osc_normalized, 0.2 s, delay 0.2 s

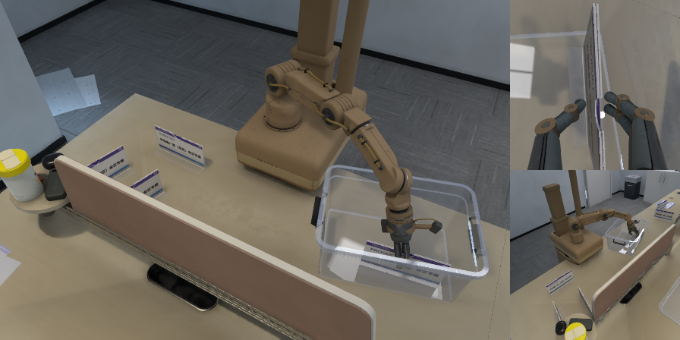R 298 471 74, 17 37 -91, 96 14 24, 23, tips 0 -19 122, 10 19 123, -10 18 123. Camera 955 431 949, -61 -36 -71, -50 87 -1

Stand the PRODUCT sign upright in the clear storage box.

[0.000, 0.000, 0.000, 0.000, 0.000, 0.000, 0.70, 0.000, 0.031, 0.000, 0.000, -0.020, 0.001, 0.000, -0.036, -0.001]
